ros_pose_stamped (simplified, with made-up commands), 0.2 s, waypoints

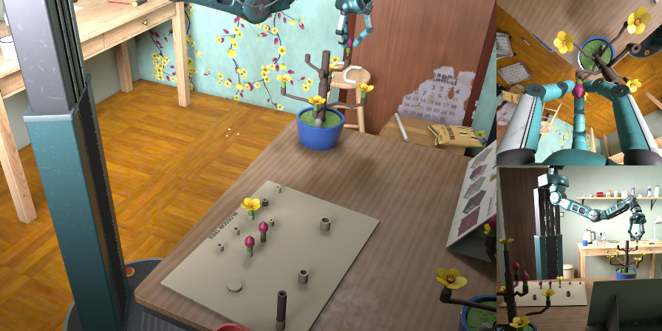R 652 225 320, 0 0 -100, -94 35 0, 16, tips 0 -17 151, 13 8 150, -14 8 150. Base. Camera 248 -1156 824, 7 83 -55, 100 -8 0
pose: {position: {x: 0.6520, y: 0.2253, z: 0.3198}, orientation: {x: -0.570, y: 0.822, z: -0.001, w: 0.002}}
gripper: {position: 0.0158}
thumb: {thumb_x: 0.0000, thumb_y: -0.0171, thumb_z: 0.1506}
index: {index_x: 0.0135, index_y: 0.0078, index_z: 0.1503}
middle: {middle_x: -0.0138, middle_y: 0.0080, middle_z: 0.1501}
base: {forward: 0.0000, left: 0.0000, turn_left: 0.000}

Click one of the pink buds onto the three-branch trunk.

pose: {position: {x: 0.6521, y: 0.2254, z: 0.3147}, orientation: {x: -0.570, y: 0.822, z: -0.001, w: 0.002}}
gripper: {position: 0.0009}
thumb: {thumb_x: 0.0000, thumb_y: -0.0059, thumb_z: 0.1452}
index: {index_x: -0.0021, index_y: -0.0014, index_z: 0.1408}
middle: {middle_x: 0.0007, middle_y: -0.0002, middle_z: 0.1411}
